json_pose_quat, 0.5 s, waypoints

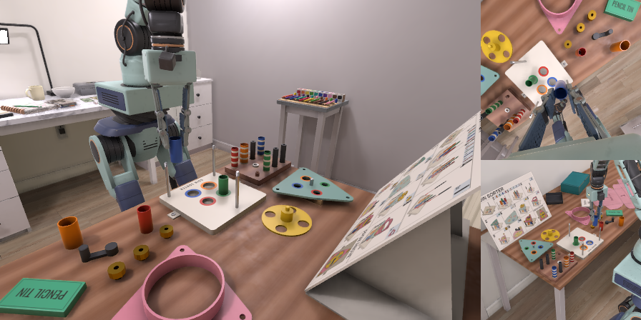R 418 -162 957, 0 -1 -100, -38 -92 1, 28. Base. Camera 895 -495 1153, -59 70 -40, 76 65 2
{"arm": {"position": [0.418, -0.162, 0.957], "rotation": [0.005, 0.981, -0.194, -0.001], "gripper": 0.028}, "base": [0.000, 0.000, 0.000]}

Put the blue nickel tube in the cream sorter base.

{"arm": {"position": [0.422, -0.123, 0.867], "rotation": [0.003, 0.982, -0.191, -0.003], "gripper": 0.026}}
